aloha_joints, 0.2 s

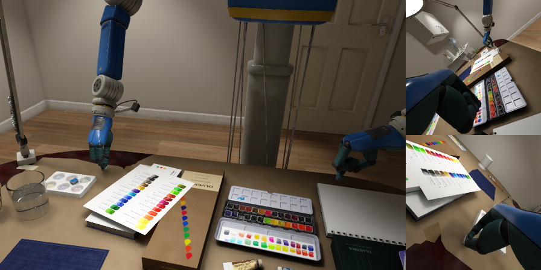R joints -6 62 -43 81 10 -9 57, 374 -459 28, 0 0 -100, 100 3 0, 0, tips 14 41 124, 16 57 125, 6 44 70. L joints 23 56 -57 90 117 -33 -82, 459 168 141, 7 -25 -97, -26 93 -26, 0, tips 21 -44 80, 18 -48 125, 7 -44 75. Torso joints 808. Camera 1055 -31 506, -88 -17 -45, -20 98 3
[0.393, 0.971, -0.986, 1.564, 2.034, -0.579, -1.426, 0.00, 0.021, -0.044, 0.080, 0.018, -0.048, 0.125, 0.007, -0.044, 0.075, -0.112, 1.088, -0.743, 1.422, 0.173, -0.164, 1.002, 0.00, 0.014, 0.041, 0.124, 0.016, 0.057, 0.125, 0.006, 0.044, 0.070, 0.808]

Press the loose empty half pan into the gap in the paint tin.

[0.392, 0.971, -0.985, 1.564, 2.035, -0.579, -1.428, 0.00, 0.022, -0.045, 0.080, 0.017, -0.048, 0.124, 0.006, -0.044, 0.075, -0.137, 1.138, -0.711, 1.561, 0.188, -0.262, 1.019, 0.00, 0.017, 0.058, 0.117, 0.019, 0.041, 0.118, 0.006, 0.044, 0.067, 0.808]
